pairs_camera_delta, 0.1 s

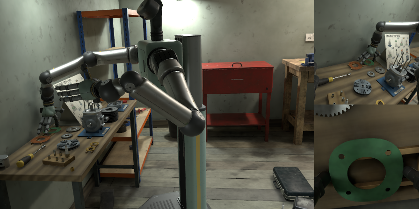R -629 147 1742, 5 97 24, -18 25 -95, 96, tips 0 -57 145, 23 103 129, 0 56 147, -23 102 129. L -309 -68 1137, -66 -10 74, 71 -39 58, 126, tips 0 76 145, 23 -74 147, 0 -74 147, -23 -74 147. Base. Camera 596, -5 -96 -27

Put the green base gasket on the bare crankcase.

R: position x=+0 y=+0 z=+0 grip=-14 thumb thumb_x=+0 thumb_y=+1 thumb_z=+1 index index_x=+0 index_y=-5 index_z=+4 middle middle_x=+0 middle_y=-4 middle_z=+1 ring ring_x=+0 ring_y=-3 ring_z=+3 | L: position x=+0 y=+0 z=+0 rotation rx=-0.1 ry=+0.0 rz=+0.0 | base forward=+0 left=+0 turn_left=+0.0
